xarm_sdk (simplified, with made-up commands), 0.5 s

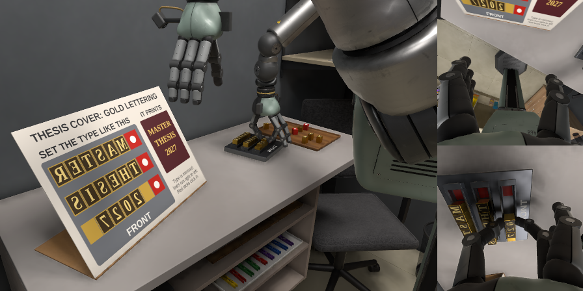R 394 -425 904, -5 0 -100, -98 17 5, 14, tips 0 -17 144, 23 78 145, 0 14 146, -23 82 144. L 408 51 1179, 0 0 -100, 0 -100 0, 126, tips 0 76 145, 23 -74 147, 0 -74 147, -23 -74 147. Base. Camera 147 613 1316, 35 -85 -39, -92 -38 1
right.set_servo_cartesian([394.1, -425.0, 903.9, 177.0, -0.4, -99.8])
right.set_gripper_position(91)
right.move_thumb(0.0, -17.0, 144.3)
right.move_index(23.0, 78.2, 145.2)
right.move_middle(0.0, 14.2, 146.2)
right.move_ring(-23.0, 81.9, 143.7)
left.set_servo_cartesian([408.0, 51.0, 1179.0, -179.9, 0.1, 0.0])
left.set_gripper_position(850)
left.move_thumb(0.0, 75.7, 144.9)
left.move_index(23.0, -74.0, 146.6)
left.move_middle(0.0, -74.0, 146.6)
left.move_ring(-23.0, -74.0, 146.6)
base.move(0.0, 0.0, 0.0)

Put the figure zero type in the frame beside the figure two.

right.set_servo_cartesian([394.0, -424.4, 898.0, 177.0, -0.3, -99.8])
right.set_gripper_position(0)
right.move_thumb(0.0, -3.4, 138.6)
right.move_index(23.0, 77.8, 145.4)
right.move_middle(0.0, -6.9, 137.0)
right.move_ring(-23.0, 82.3, 143.5)
left.set_servo_cartesian([407.9, 51.0, 1179.0, -180.0, 0.1, 0.0])
base.move(0.0, 0.1, 0.0)
